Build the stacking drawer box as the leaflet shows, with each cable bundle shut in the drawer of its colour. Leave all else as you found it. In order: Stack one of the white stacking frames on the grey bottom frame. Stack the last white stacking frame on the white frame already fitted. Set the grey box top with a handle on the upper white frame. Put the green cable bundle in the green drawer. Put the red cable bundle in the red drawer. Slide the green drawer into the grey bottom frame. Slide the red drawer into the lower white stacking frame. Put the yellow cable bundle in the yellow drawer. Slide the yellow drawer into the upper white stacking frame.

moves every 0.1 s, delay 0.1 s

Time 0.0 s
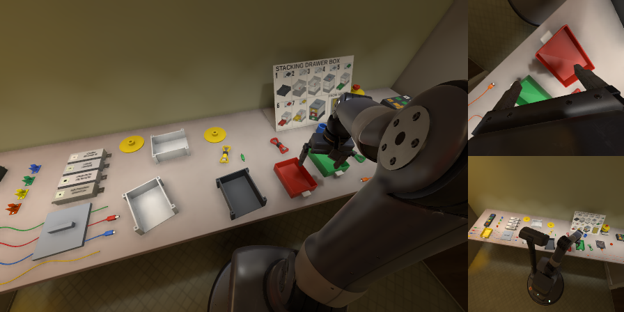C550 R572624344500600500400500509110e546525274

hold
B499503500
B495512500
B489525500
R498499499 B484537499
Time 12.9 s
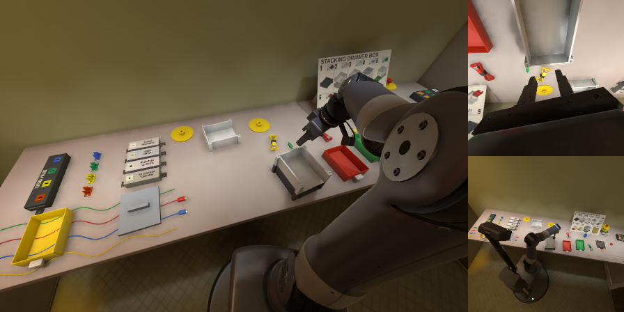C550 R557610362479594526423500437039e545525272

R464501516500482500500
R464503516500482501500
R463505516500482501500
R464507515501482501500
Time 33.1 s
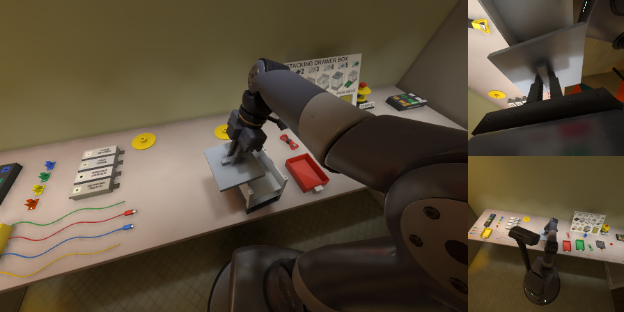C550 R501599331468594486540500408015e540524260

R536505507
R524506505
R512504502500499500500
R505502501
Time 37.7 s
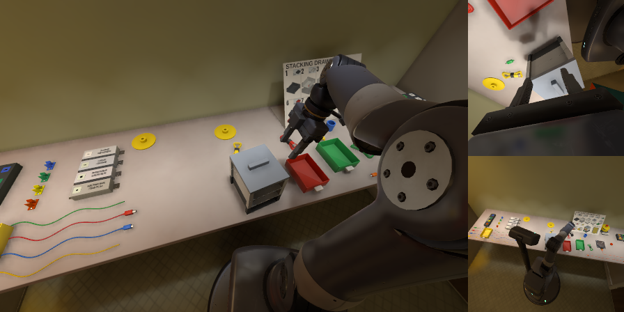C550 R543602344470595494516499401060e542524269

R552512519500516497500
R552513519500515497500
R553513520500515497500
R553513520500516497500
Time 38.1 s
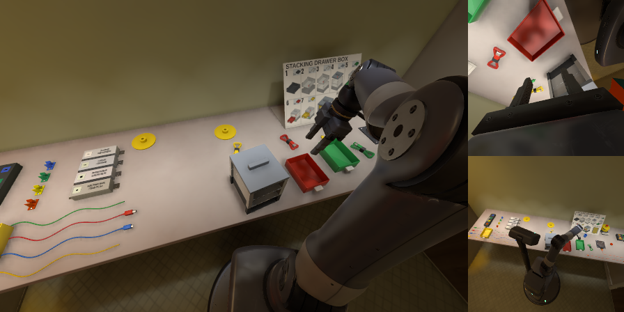C550 R565607353473596501493499400060e549526278

R552513520500516497500
R551513519500515497500
R551513519500515497500
R552514519499515497500
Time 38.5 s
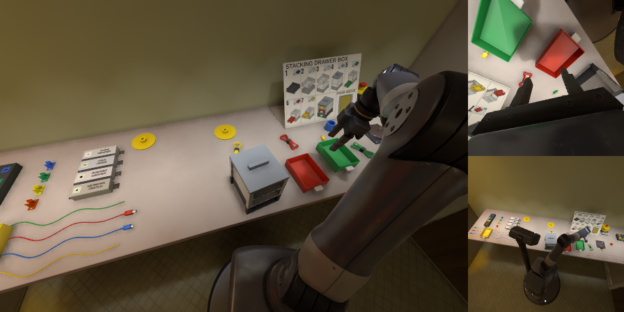C550 R587612361477597506471499404060e559531289

R550514519499515497500
R550515519499515497500
R551515518499515497500
R551516518499515497500
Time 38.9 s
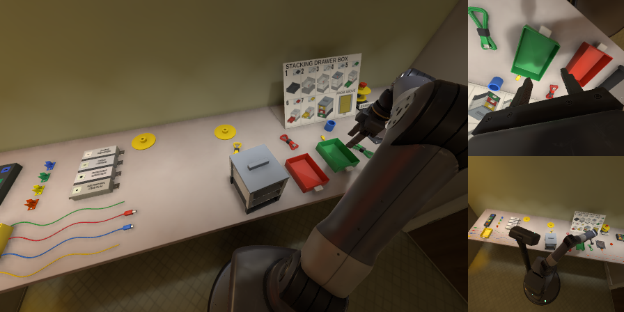C550 R609619370482598509450499414060e571540299

R549517518499515498500
R550518518499515498500
R548518517499514498500
R542517514499513498500
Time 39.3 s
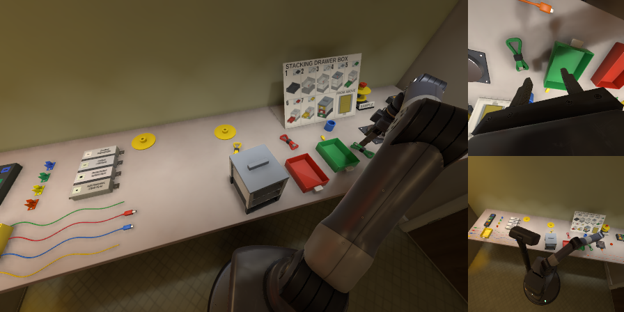C550 R631626377487599510432499427060e584553309

R533515512500510498500
R521510507500506498500
R511506503500504499500
R504501501
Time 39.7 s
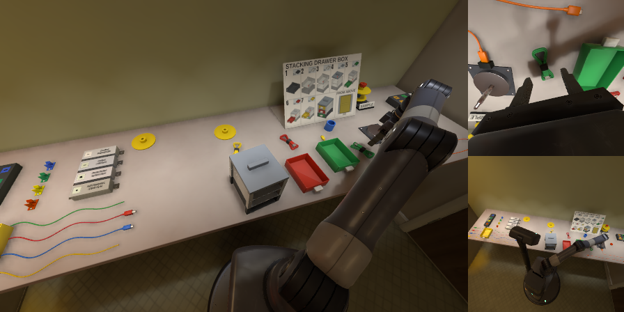C550 R646633382491599510422499438060e594568315

hold
hold
hold
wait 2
R498498499
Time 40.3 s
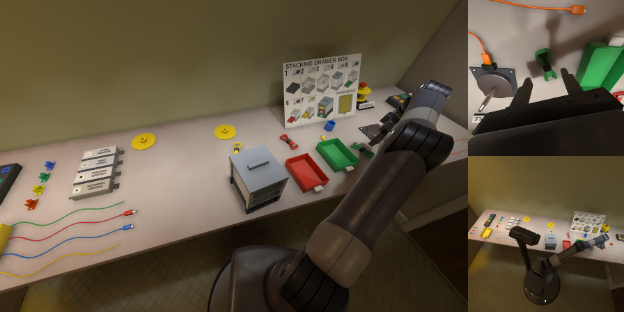C550 R647633383491599511420500439060e595570315

hold
hold
hold
R496508502500499500497
R493517505500498500500
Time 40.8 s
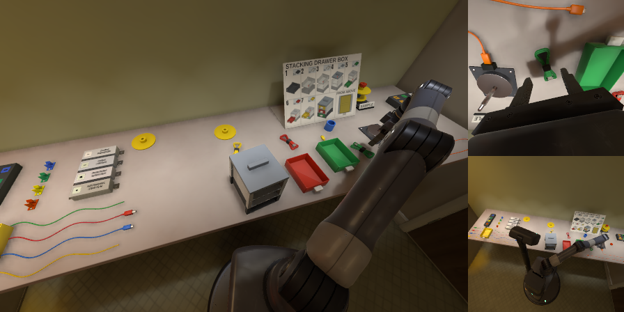C550 R647633383491599511421500439060e594569315

R493521505500497500497
R495521503
R498522501500499500497
R499522500500500500500
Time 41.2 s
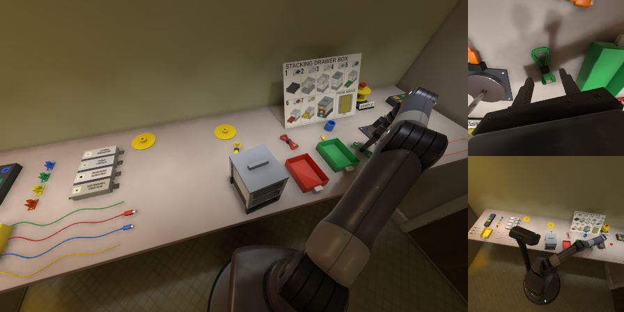C550 R645641385491599510422500437054e594571317

R500519499500500499497
R499515499
R499508499
hold
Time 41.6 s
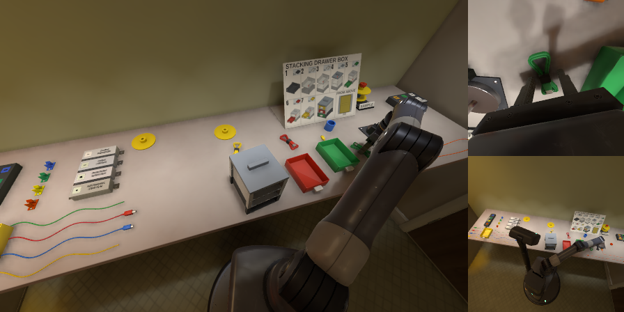C550 R645650385492599510423500437048e594573318

hold
R500499499500500500497
hold
R499499499500500500497
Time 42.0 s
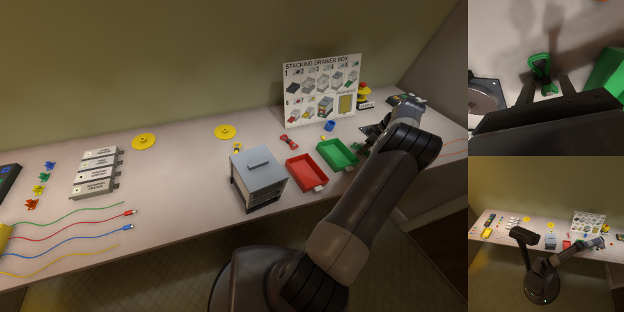C550 R645651385492599510423500437045e594573318

R499499499
R499499499501500500497
hold
R500499499500500500497
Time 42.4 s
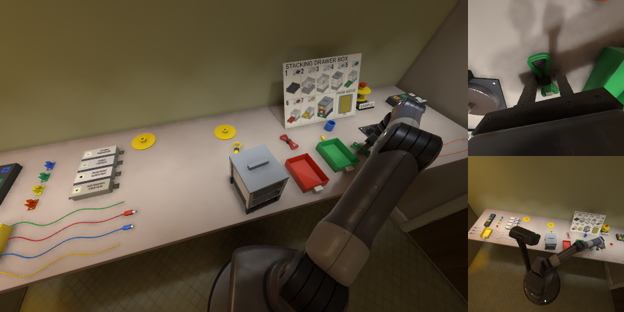C550 R644651385492599510423500437039e594573318

hold
R500499500500500500497
R499499499
R499499499500500500497
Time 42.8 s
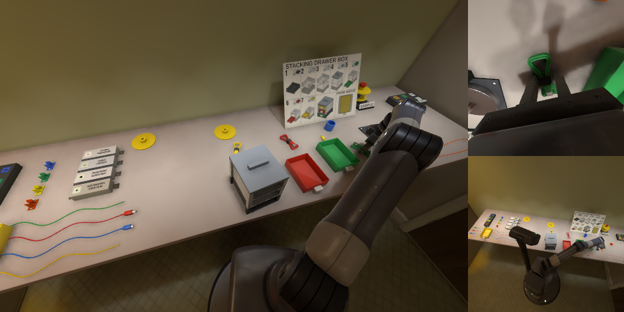C550 R645651385492599510423500437033e595573318

hold
R500499499500500500497
hold
R499499499500500500497
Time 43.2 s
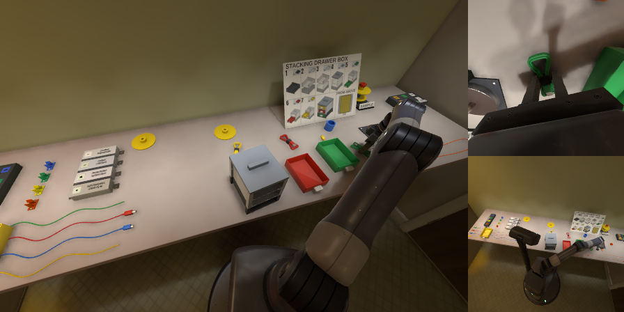C550 R645651385491599510423500437027e594573318

hold
R499499500500500500497
hold
R500499499500500500497
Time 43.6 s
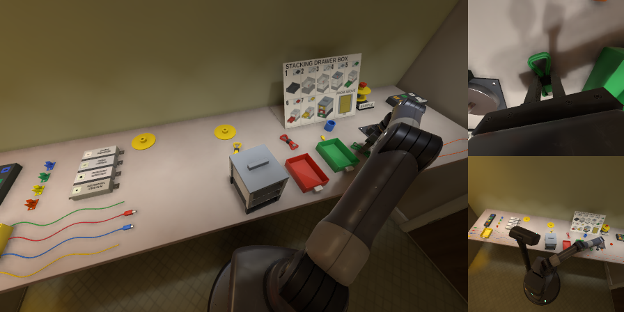C550 R644651385491599510423500437021e594573318

hold
R500500499500500500497
hold
R499499499500500500497
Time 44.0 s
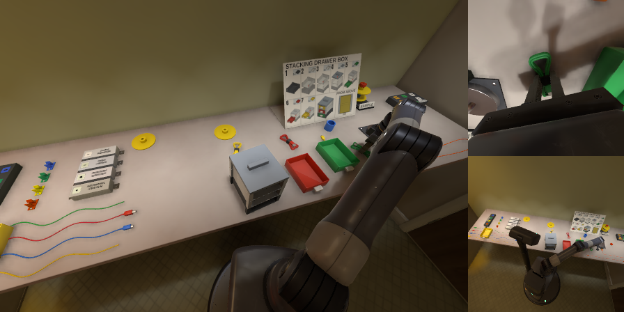C550 R645651385491599510423500437019e595574318

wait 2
R499487499
R497474499501501500500
R489463496501504500500
R479458493500507500500
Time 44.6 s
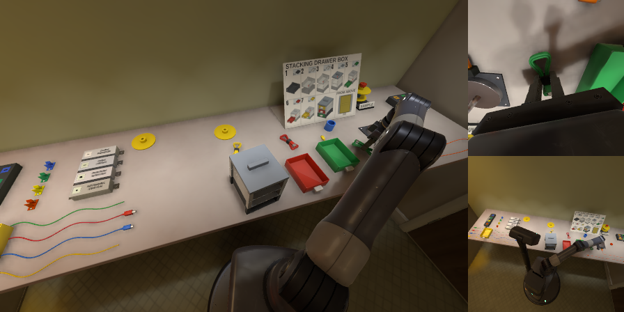C550 R644644385491599511422500438019e594571317

R468462489500510500500
R460471487500513500500
R455482484500515500500
R454491484500515500500
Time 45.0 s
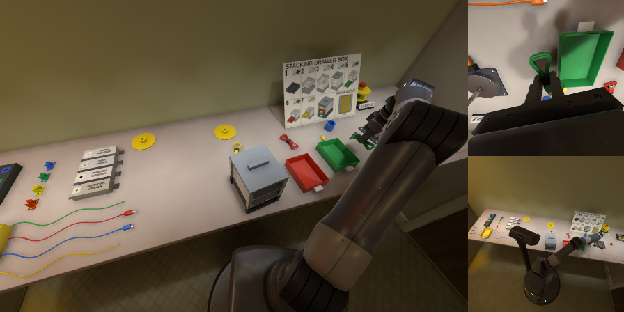C550 R629630380494599512412500452019e583554310

R459498486500514500500
R466501489500511500500
R479502493499507501500
R489501495499504501500
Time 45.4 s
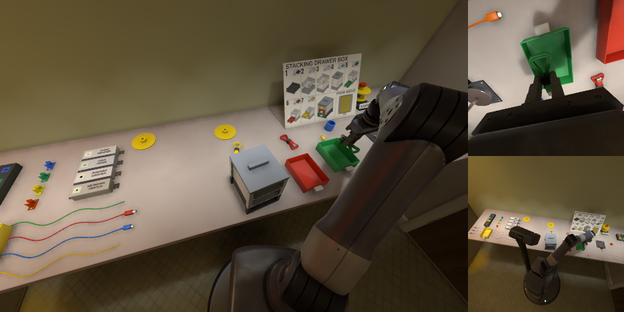C550 R613629375496599513405501469019e571542303

hold
hold
R500499500
hold
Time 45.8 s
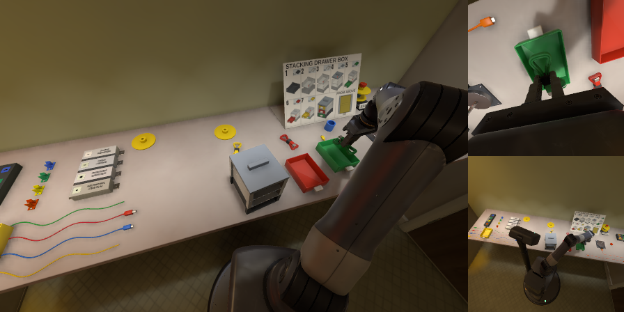C550 R611630374496599513404500471019e570541302

hold
hold
hold
hold
